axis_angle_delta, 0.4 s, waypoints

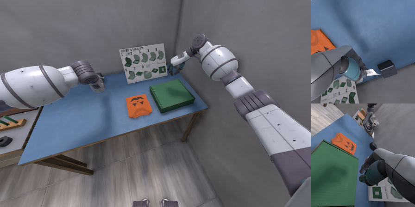R 876 -140 996, 23 7 -97, -8 100 5, 6, tips 21 45 153, 30 72 155, 6 71 154. L 768 401 1006, 91 33 -27, 22 17 96, 0, tips 22 -49 153, 29 -63 154, 6 -64 153. Base. Head 0 50. Camera 184 0 1456, 64 0 -77, 0 -100 0

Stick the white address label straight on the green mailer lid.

right position: 0.0 0.0 0.0; gripper: 0.6; thumb: 0.0 0.0 0.0; index: 0.0 -0.1 -0.1; middle: 0.0 0.0 0.0
left position: -2.3 -5.5 0.3; rotation: -0.75 0.43 0.49 3.2; thumb: 0.2 -0.7 -0.2; index: 0.0 0.8 -0.3; middle: 0.0 0.1 -0.1
base: 0.0 0.0 0.0
